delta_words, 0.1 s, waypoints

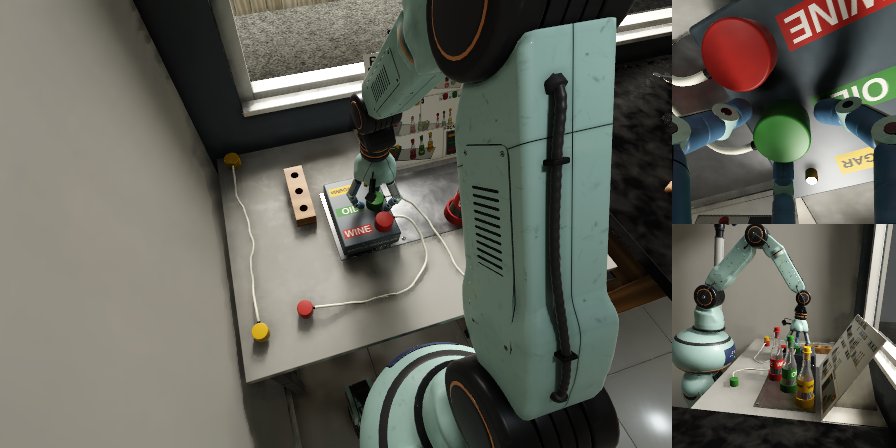R 93 628 448, 9 99 -7, -77 11 62, 55, tips 0 -36 147, 31 18 146, -31 17 147. Base. Head -17 59. Camera 698, 0 86 52, 100 0 0

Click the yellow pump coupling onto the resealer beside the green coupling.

R up 4 close 1t500500500i500500500m499501500 B499500500
